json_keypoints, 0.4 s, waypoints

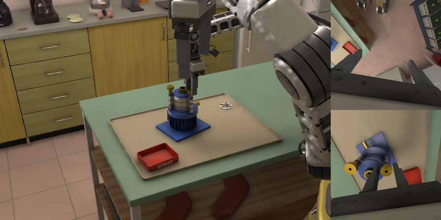R 505 -291 190, 0 0 -100, -71 70 0, 34. L 321 244 530, 0 0 -100, 0 100 0, 110. Base. Camera 110 899 804, 34 -81 -49, -93 -37 -3
{"right": {"points": [505.1, -290.4, 309.9, 524.6, -309.9, 190.0, 486.1, -271.7, 189.8]}, "left": {"points": [320.8, 244.5, 649.7, 320.7, 309.4, 529.7, 320.8, 179.4, 529.8]}, "base": [0.0, 0.0, 0.000]}

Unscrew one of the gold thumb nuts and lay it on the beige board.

{"right": {"points": [504.9, -290.4, 309.9, 525.1, -293.4, 189.9, 485.2, -287.6, 189.9]}, "left": {"points": [320.8, 244.6, 649.7, 320.7, 309.5, 529.6, 320.8, 179.5, 529.7]}, "base": [-0.1, 0.1, 0.000]}
